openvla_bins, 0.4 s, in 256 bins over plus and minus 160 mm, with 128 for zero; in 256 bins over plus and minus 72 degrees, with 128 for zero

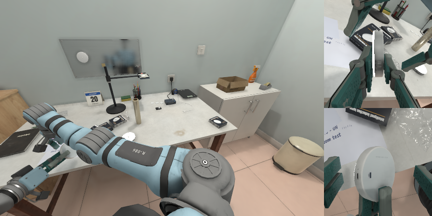R -438 188 518, -13 73 67, 98 20 -2, 106. L -443 212 484, 9 -30 95, 87 -44 -22, 15. Camera 535, 0 -85 -53

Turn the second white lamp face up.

128 128 128 128 128 128 226 128 128 128 136 102 208 20
